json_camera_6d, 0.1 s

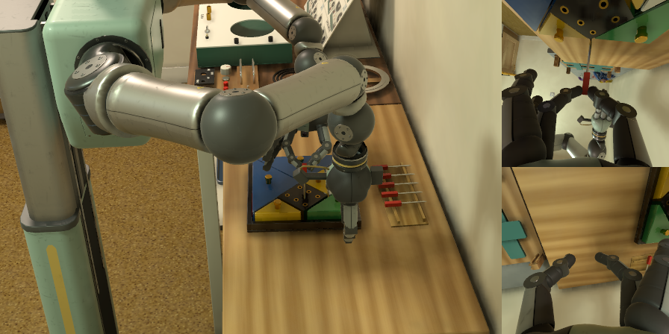R 175 107 1430, 5 78 63, 0 -63 78, 30, tips 0 -25 145, 23 102 130, 0 23 146, -23 103 129. L 111 -9 1618, -9 90 -42, 99 7 -8, 5, tips 0 12 145, 23 -78 145, 0 -11 146, -23 -78 145. Camera 1036, -4 -83 -55
{"right": {"position": [0.175, 0.107, 1.430], "rotation": [-0.999, 0.040, 0.027, -0.004, -0.626, 0.780], "gripper": 0.030, "thumb": [0.000, -0.025, 0.145], "index": [0.023, 0.102, 0.130], "middle": [0.000, 0.023, 0.146], "ring": [-0.023, 0.103, 0.129]}, "left": {"position": [0.111, -0.009, 1.618], "rotation": [0.043, 0.425, 0.904, 0.995, 0.067, -0.079], "gripper": 0.005, "thumb": [0.000, 0.012, 0.145], "index": [0.023, -0.078, 0.145], "middle": [0.000, -0.011, 0.146], "ring": [-0.023, -0.078, 0.145]}}

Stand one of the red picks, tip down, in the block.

{"right": {"position": [0.175, 0.106, 1.431], "rotation": [-0.999, 0.040, 0.027, -0.004, -0.625, 0.780], "gripper": 0.030, "thumb": [0.000, -0.025, 0.145], "index": [0.023, 0.102, 0.129], "middle": [0.000, 0.024, 0.146], "ring": [-0.023, 0.103, 0.129]}, "left": {"position": [0.111, -0.009, 1.619], "rotation": [0.035, 0.441, 0.897, 0.996, 0.056, -0.066], "gripper": 0.000, "thumb": [0.000, 0.001, 0.140], "index": [0.023, -0.078, 0.145], "middle": [0.000, 0.005, 0.139], "ring": [-0.023, -0.079, 0.145]}}
